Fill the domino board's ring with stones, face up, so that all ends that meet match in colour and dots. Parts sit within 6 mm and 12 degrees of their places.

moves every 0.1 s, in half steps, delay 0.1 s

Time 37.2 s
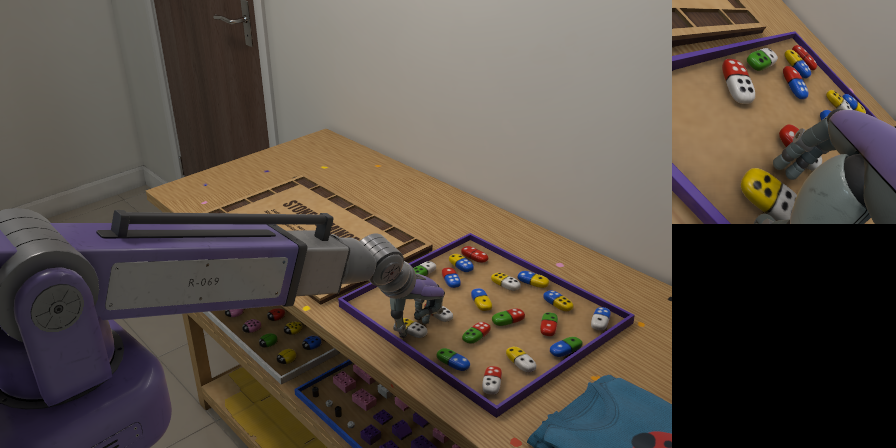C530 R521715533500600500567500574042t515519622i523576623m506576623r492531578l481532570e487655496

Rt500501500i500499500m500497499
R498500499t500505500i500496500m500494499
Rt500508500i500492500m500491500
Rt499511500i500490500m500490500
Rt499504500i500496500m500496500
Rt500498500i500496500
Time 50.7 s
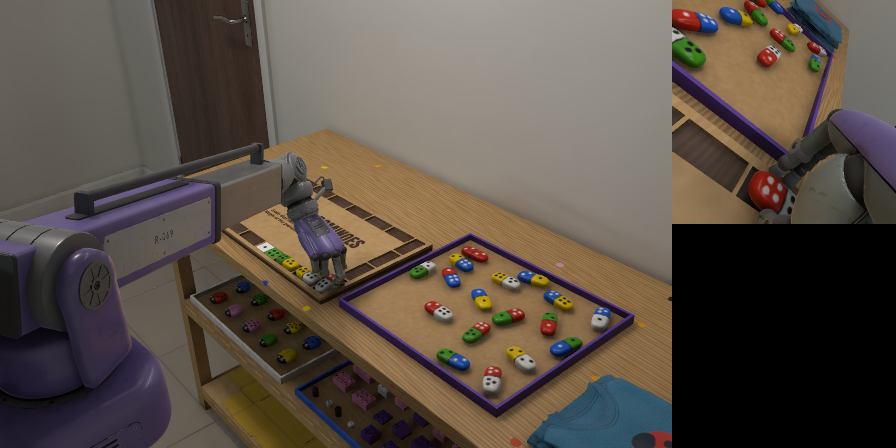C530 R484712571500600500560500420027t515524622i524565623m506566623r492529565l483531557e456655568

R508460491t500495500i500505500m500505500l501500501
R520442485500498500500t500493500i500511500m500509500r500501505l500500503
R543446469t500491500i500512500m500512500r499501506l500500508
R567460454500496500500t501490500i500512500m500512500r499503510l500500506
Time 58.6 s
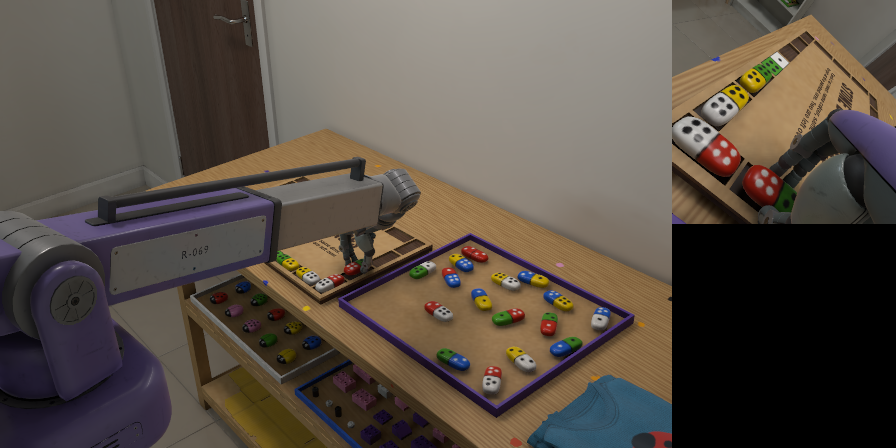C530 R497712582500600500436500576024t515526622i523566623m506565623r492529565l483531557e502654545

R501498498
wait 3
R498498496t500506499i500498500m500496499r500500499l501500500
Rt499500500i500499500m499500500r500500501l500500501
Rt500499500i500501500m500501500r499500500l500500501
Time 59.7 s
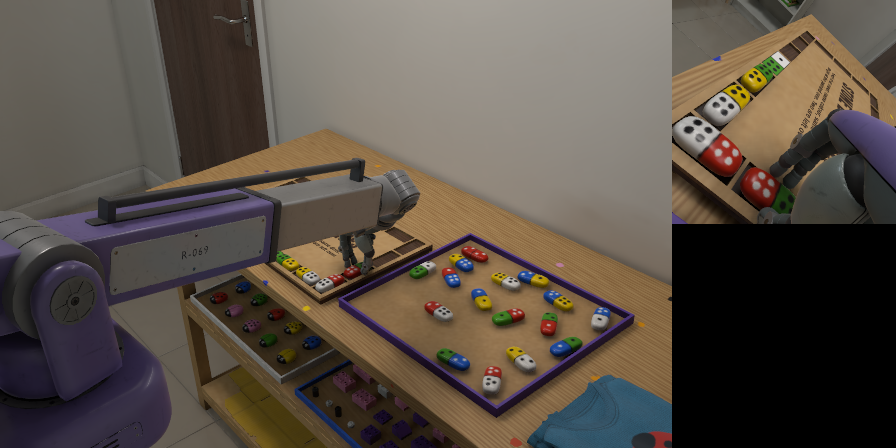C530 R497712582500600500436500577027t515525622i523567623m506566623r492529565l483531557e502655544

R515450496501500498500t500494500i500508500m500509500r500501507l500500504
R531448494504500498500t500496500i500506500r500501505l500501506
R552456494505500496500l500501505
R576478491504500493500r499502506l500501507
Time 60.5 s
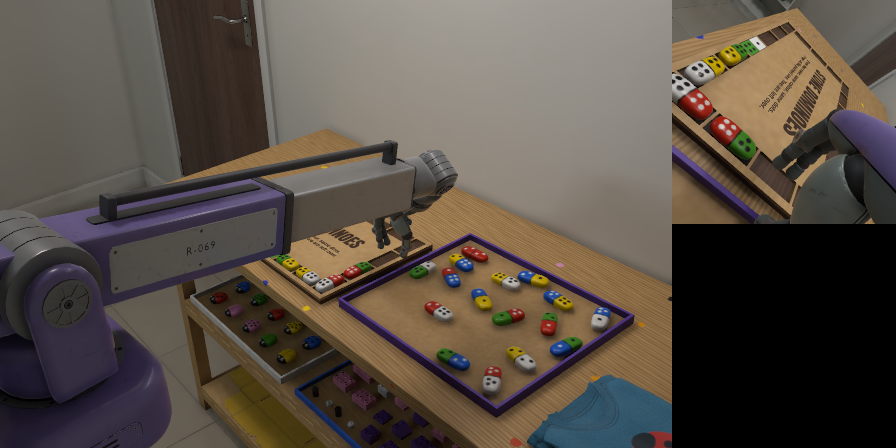C530 R518702580505600505436500577042t515519622i524576623m506576623r492531575l482532567e518646541

R559518491503500495500r500500502
R532510495l500500502
R515506496502500497500l500500502
R505502496
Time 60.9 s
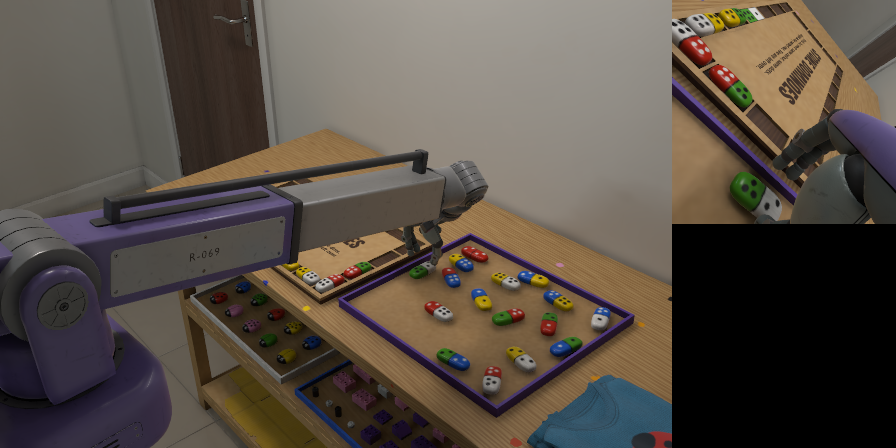C530 R531706579508599507436500577042t515519622i524576623m506576623r492531578l482533569e529650540

hold
hold
R498508499
R498518499
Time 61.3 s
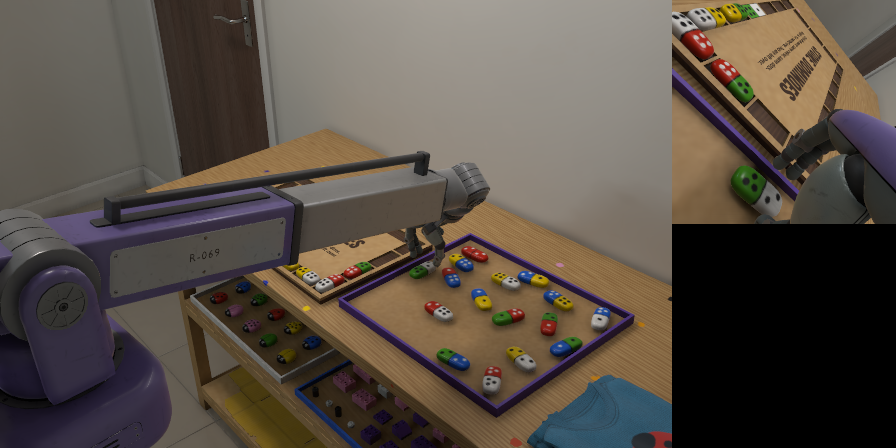C530 R532707579509599508436500577042t515519622i524576623m506576623r492531578l482532570e529651539

R499524497
R499522497
R499516497
R499508497
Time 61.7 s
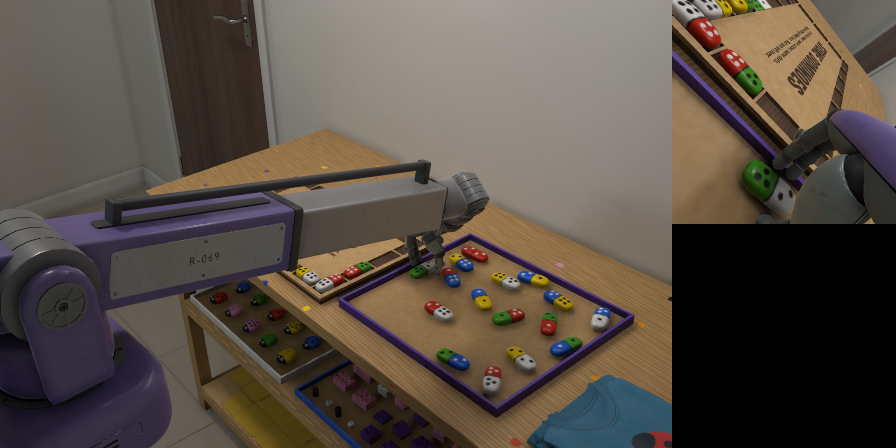C530 R532712579509599508436500577042t515519622i524576623m506576623r492531578l482532570e529655539

R503502495
R507498490
R508498488
R508498488
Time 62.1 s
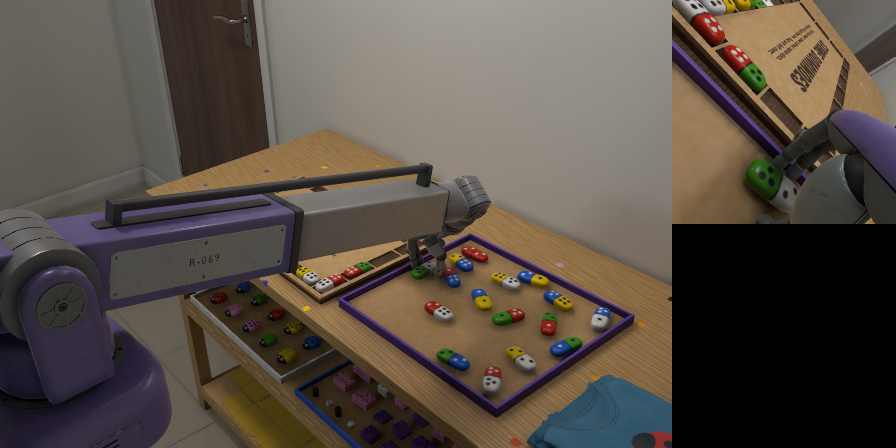C530 R533713578509599508436500577042t515519622i524576623m506576623r492531578l482532570e530656539

hold
hold
R494496501
R492496504
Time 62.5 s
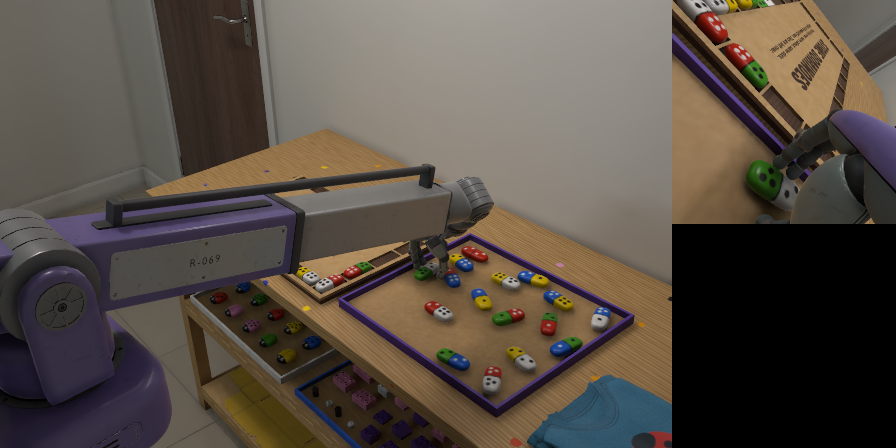C530 R534713577509599508436500577042t515519622i524576623m506576623r492531578l482532570e531656538

R494496506
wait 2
R499498497
hold
R499498497500492500500
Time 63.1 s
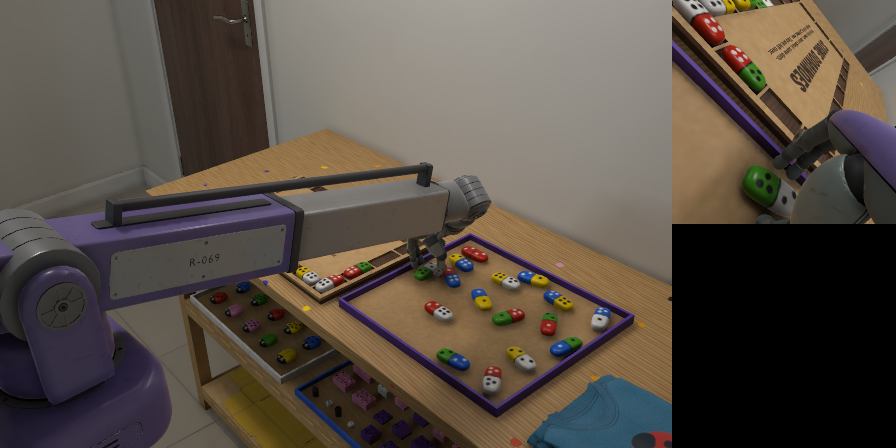C530 R533712578509599508436500577042t515519622i524576623m506576623r492531578l482532570e530656539

R498500496500480500500
R498502496500478500500
R497504498
R498506499
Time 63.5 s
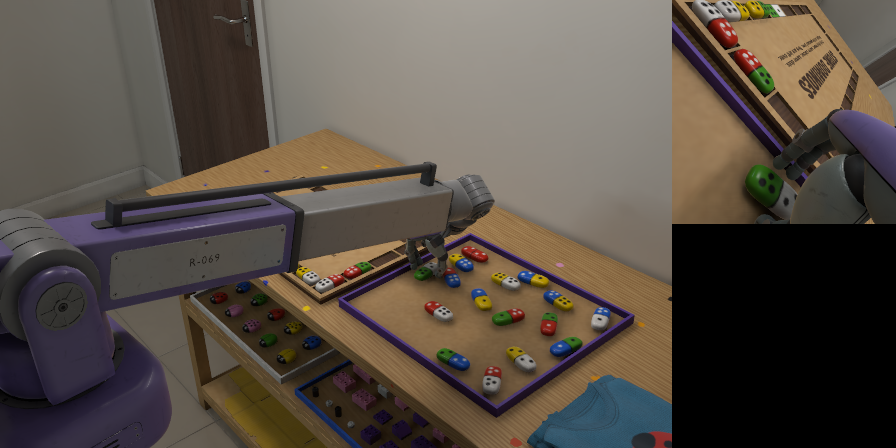C530 R532713578509599509429500570042t515519622i524576623m506576623r492531578l482532570e532656540

R499506497
hold
hold
hold
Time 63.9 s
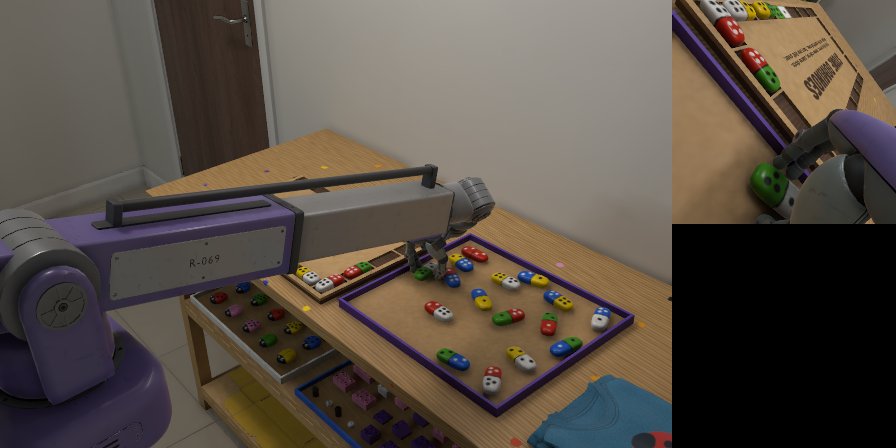C530 R532714578508599509428500569042t515519622i524576623m506576623r492531578l482532570e532658540

R498500499t500504500i500497500m500496500
Rt500507500i500493500m500492500
Rt500510500i500490500m501490500
R501498498t500504500i500495500m501494500
Rt500504500i500495500m500495500
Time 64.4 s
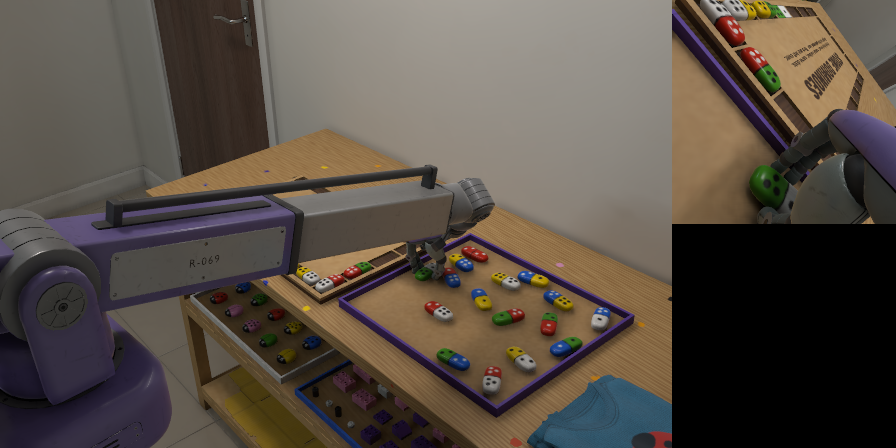C530 R532715578508599509428500569027t515526622i524568623m506568623r492531578l482532570e532658541

Rt500502499i500498500m500498499
Rt501507498i500496499m499496498r500499497l501499499
Rt501512496i499494498m500494497r500499496l501499496
Rr500499496l502499496
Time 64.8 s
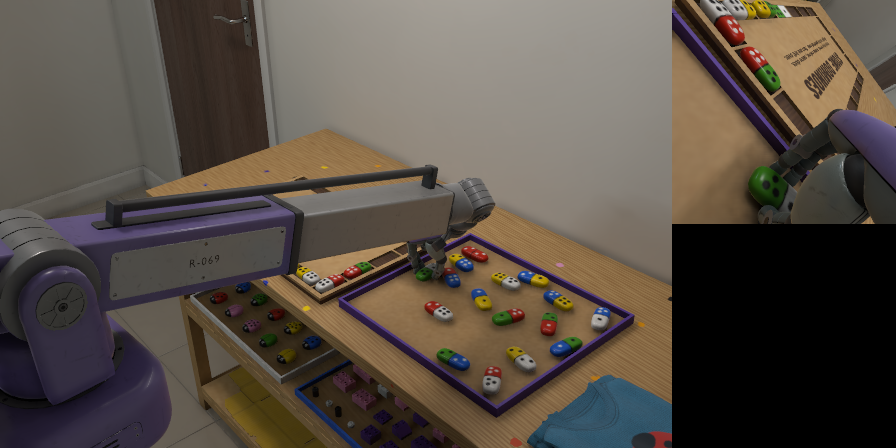C530 R532715578508599509428500569025t515527622i524567623m506567623r492531577l482532569e532658541

R499494497t501512497i499494499m500493498r500499496l502499496
R499488497r500499496l501499496
R497472501r500499496l501499496
R493452503r500499496l501499496
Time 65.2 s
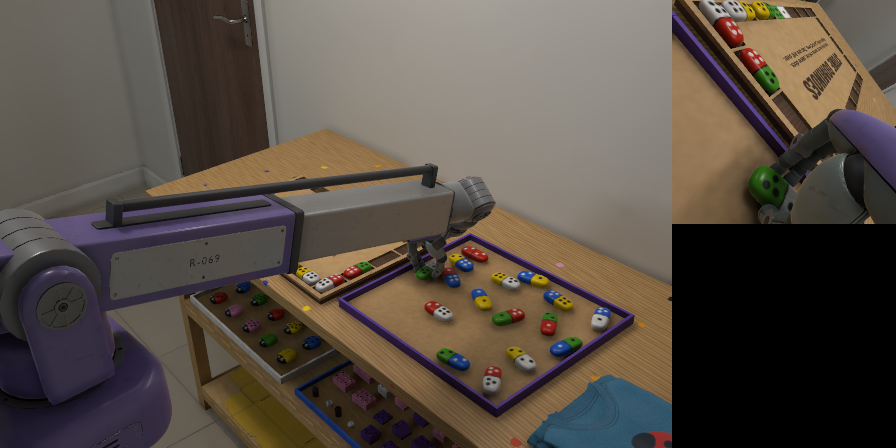C530 R532714578509599509428500569024t515527622i524567623m507566623r492530573l483531564e532657540

R483438508500502500500r500499496l501500497
R470436516500506500500r500499496l500500497
R456452526500508500500r500499496
R446476534500512500500r500499496l500500498
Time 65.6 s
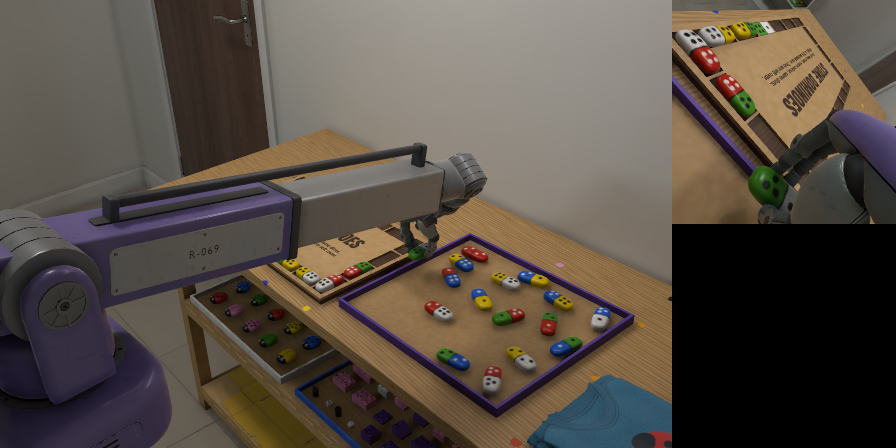C530 R528702580509599508430500571024t515527622i524567623m507566623r492528569l484530559e528648542

R438498538500514500500
R437514540502512501500
R443518534502510501500r500501498l500501499
R456518526500508500500
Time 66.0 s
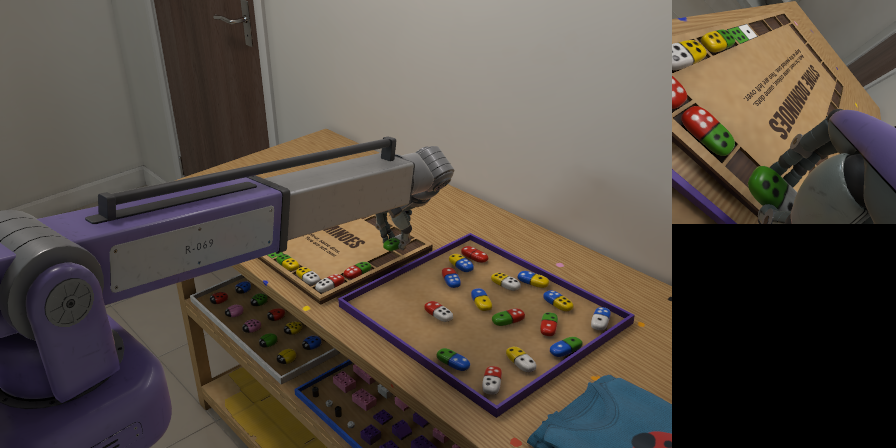C530 R515703589509599507436500577024t515527622i524567623m507566623r492528566l483530557e516646547

R473514515500506500500
R483508508502504501500r500501498
hold
R497498498
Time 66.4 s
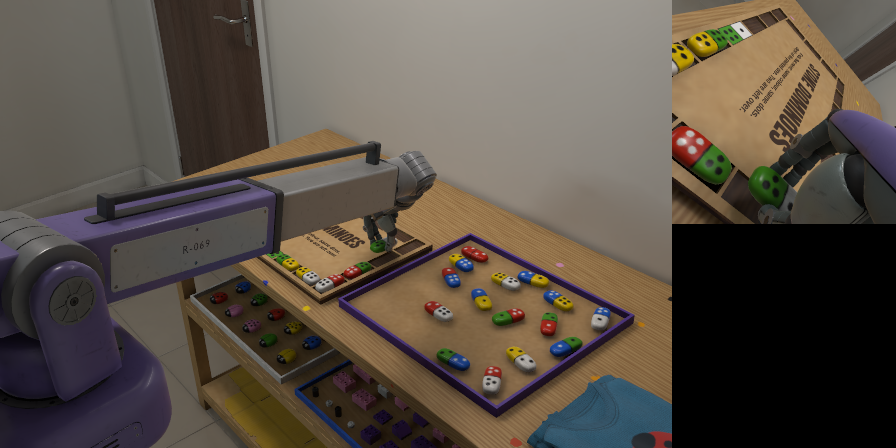C530 R510706592509599507439500580024t515527622i524567623m507566623r492529564l483531556e509649550

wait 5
R502496497
hold
hold
hold
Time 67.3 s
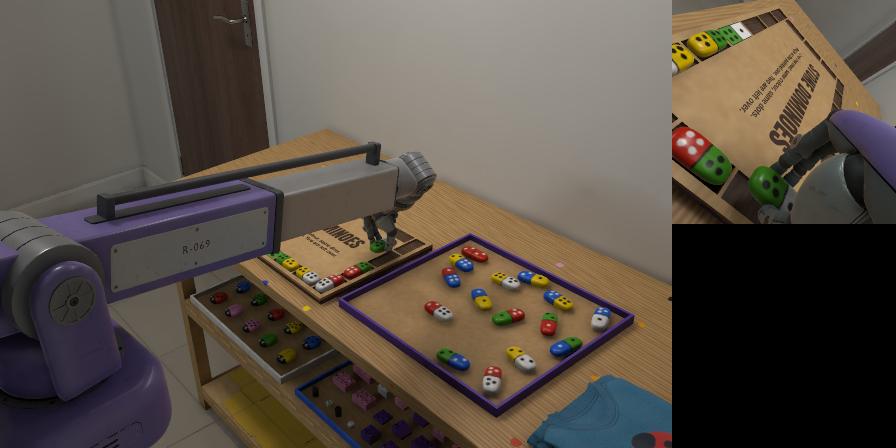C530 R510706592509599507439500580024t515527622i524567623m507566623r492529564l483531556e509650550

R499506497
R501516496
R502522497501498498500
R502522497
R501516498
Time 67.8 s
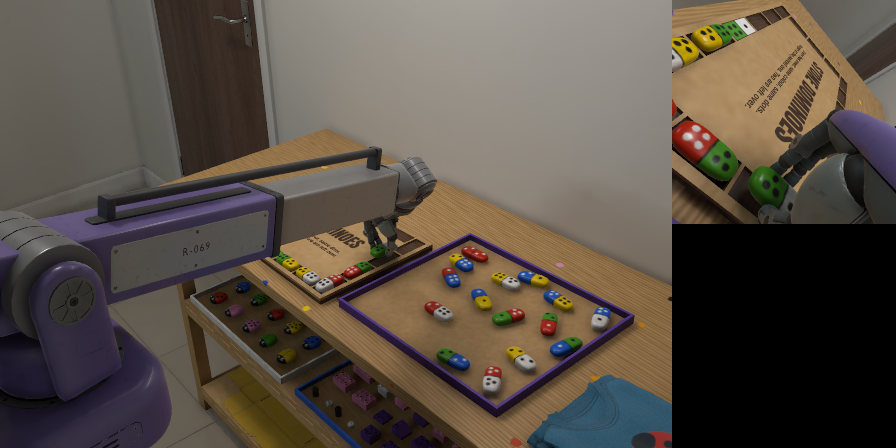C530 R510708592509599507439500579024t515527622i524567623m507566623r492529564l483531556e510653550

R499510497
hold
hold
hold
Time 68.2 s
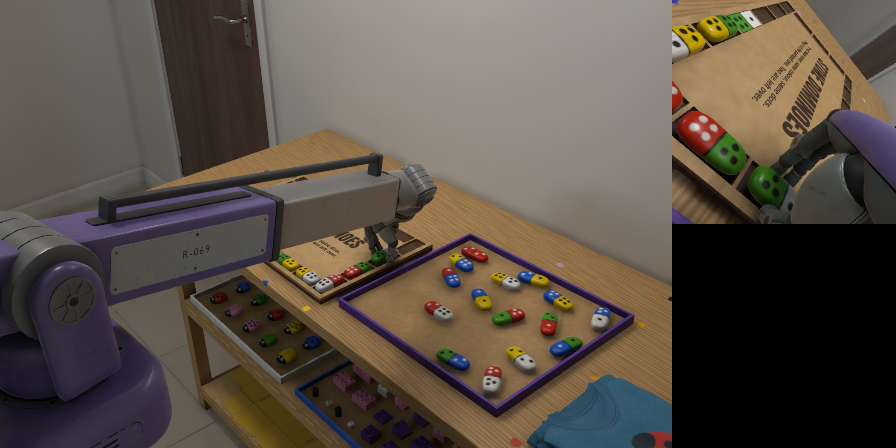C530 R511712592510599508439500579024t515527622i524567623m507566623r492529564l483531556e510655550

R499498497t500506498i500497499m500497499
Rt501500500i500501500m500499500r500500501
Rt500499500m500501500r500500501
R498496496r500500499
R498490496t500499500i500501500m500501500r500500499
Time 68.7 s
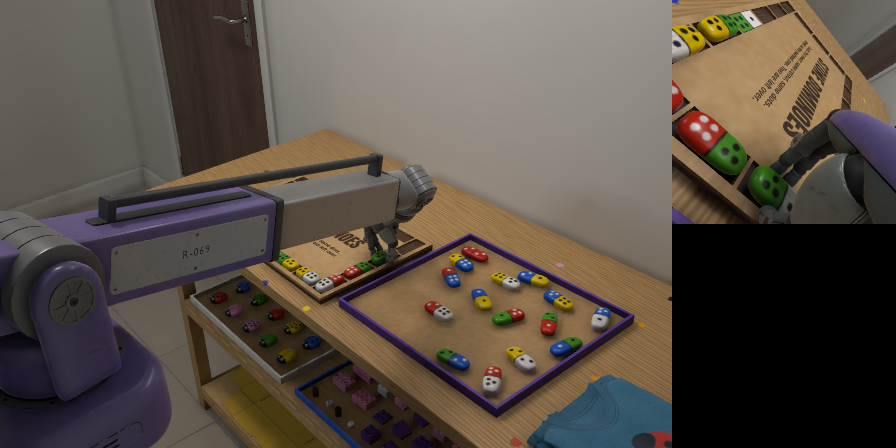C530 R511712592510599508439500579027t516526622i524568623m507567623r493529565l483531556e510655550

R501480496i500501500m500502500
R506462492500504500500t500495500i500505500m500506500r500500503l500500502
R511446481499510502500t500492500i500508500m500509500r499499506l500500508
R524446461499524502500t499490500i500511500m500511500r499501509l500500506
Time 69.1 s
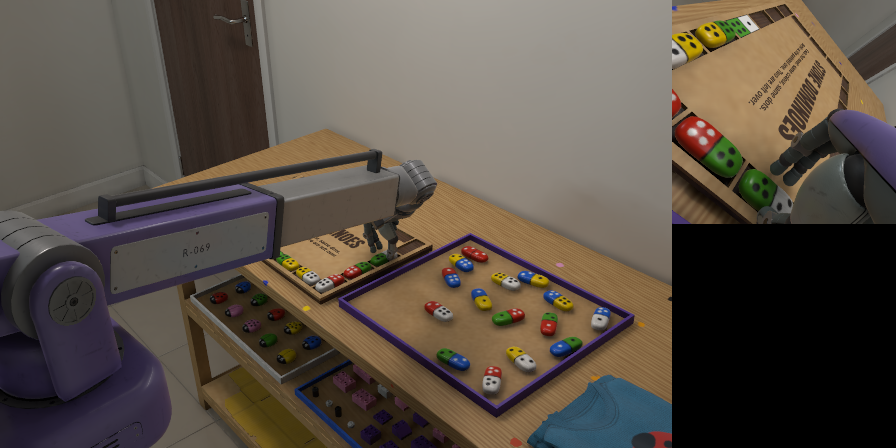C530 R511708591510599508439500580030t516524622i524570623m507570623r493529565l483531557e509652549

R538458439499536502500t500491500i500510500m500510500l499501509
R553474418499550502500t500494500l499501505
R564488401498560503500t500497500r500501503
R569496390499564504500r500501503l500501502
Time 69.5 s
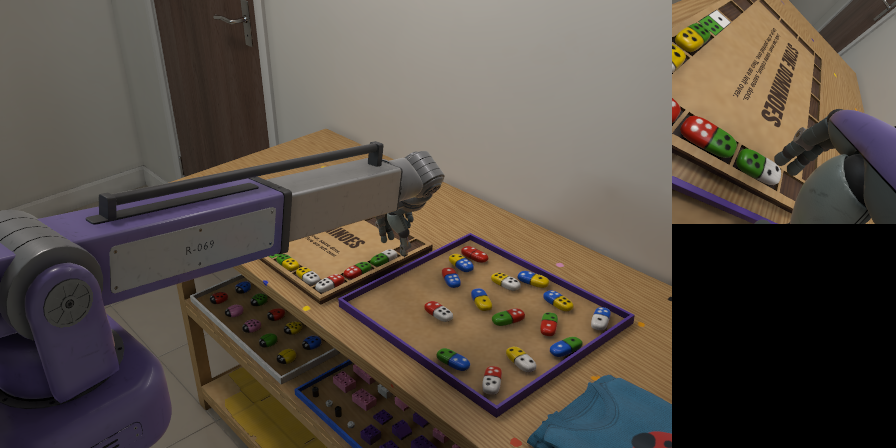C530 R519700579510599504461500592053t515514622i524582623m507582623r492530574l482531566e510644536

R571498387499566504500r500501503l500501502
R574498386499568504500l500501504
R575498384501570503500
R574500383501570503500
